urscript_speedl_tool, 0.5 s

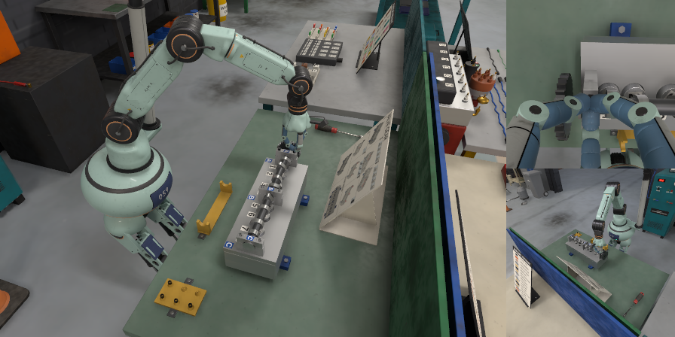R 131 746 954, 1 100 -1, -74 0 -68, 0, tips 0 -8 145, 6 3 145, -7 4 146. Base. Camera 945, -1 66 75, 100 2 0

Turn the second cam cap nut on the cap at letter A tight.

speedl(in_tool([0.001, 0.000, 0.000, 0.00, -0.01, 0.68]), a=5)
rq_move(255)
set_thumb([0.000, 0.000, 0.000])
set_index([0.000, 0.000, 0.000])
set_middle([-0.002, 0.000, 0.000])
set_base([0.000, 0.000, 0.000])
